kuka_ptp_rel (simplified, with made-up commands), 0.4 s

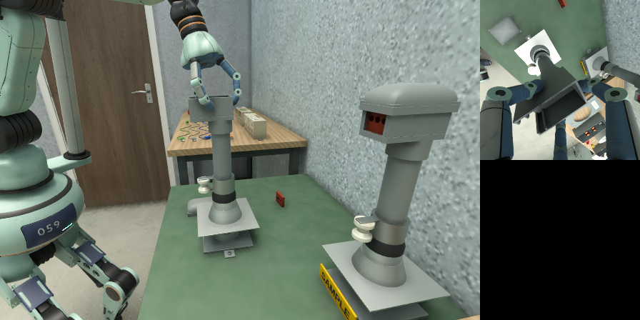R joints -20 16 73 -15 64 50, 567 146 361, 33 -6 -94, 84 -44 32, 59, tips 0 -38 145, 32 19 145, -33 20 145. Torso joints 150. Base. Camera 821 -310 418, -38 86 -35, 92 40 -2

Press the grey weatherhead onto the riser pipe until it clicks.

PTP_REL {A1 0.06, A2 0.24, A3 1.19, A4 -0.14, A5 -1.35, A6 0.32}
GRIP(44.5)
